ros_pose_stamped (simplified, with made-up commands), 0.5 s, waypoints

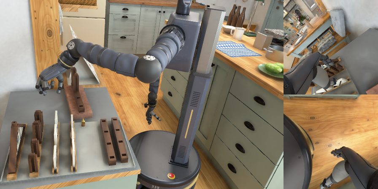R 121 -310 288, -65 17 -74, 69 -29 -67, 96, tips 15 -12 123, 21 106 124, 4 106 125, -13 107 122, -28 104 102. L 503 516 889, 0 0 -100, -85 -52 0, 38, tips 14 -20 124, 23 -73 126, 6 -73 125, -10 -40 66, -22 -39 60. Base. Camera -10 1325 1413, 14 -87 -48, -97 -22 12
right_pose: {position: {x: 0.1213, y: -0.3095, z: 0.2882}, orientation: {x: -0.768, y: -0.531, z: 0.235, w: 0.270}}
right_gripper: {position: 0.0960}
right_thumb: {thumb_x: 0.0149, thumb_y: -0.0120, thumb_z: 0.1231}
right_index: {index_x: 0.0211, index_y: 0.1057, index_z: 0.1242}
right_middle: {middle_x: 0.0040, middle_y: 0.1063, middle_z: 0.1253}
right_ring: {ring_x: -0.0125, ring_y: 0.1067, ring_z: 0.1216}
right_little: {little_x: -0.0282, little_y: 0.1044, little_z: 0.1022}
left_pose: {position: {x: 0.5027, y: 0.5156, z: 0.8890}, orientation: {x: 0.872, y: -0.490, z: 0.002, w: 0.001}}
left_gripper: {position: 0.0383}
left_thumb: {thumb_x: 0.0145, thumb_y: -0.0199, thumb_z: 0.1241}
left_index: {index_x: 0.0234, index_y: -0.0734, index_z: 0.1258}
left_middle: {middle_x: 0.0063, middle_y: -0.0730, middle_z: 0.1252}
left_ring: {ring_x: -0.0101, ring_y: -0.0404, ring_z: 0.0660}
left_little: {little_x: -0.0215, little_y: -0.0388, little_z: 0.0597}
base: {forward: 0.0000, left: 0.0000, turn_left: 0.000}

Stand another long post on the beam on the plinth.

right_pose: {position: {x: 0.1212, y: -0.3094, z: 0.2882}, orientation: {x: -0.768, y: -0.531, z: 0.236, w: 0.270}}
left_pose: {position: {x: 0.4936, y: 0.6410, z: 0.8695}, orientation: {x: 0.861, y: -0.508, z: -0.002, w: 0.002}}
left_gripper: {position: 0.0387}
left_thumb: {thumb_x: 0.0146, thumb_y: -0.0197, thumb_z: 0.1240}
left_index: {index_x: 0.0234, index_y: -0.0744, index_z: 0.1258}
left_middle: {middle_x: 0.0063, middle_y: -0.0739, middle_z: 0.1252}
left_ring: {ring_x: -0.0101, ring_y: -0.0404, ring_z: 0.0661}
left_little: {little_x: -0.0208, little_y: -0.0389, little_z: 0.0592}
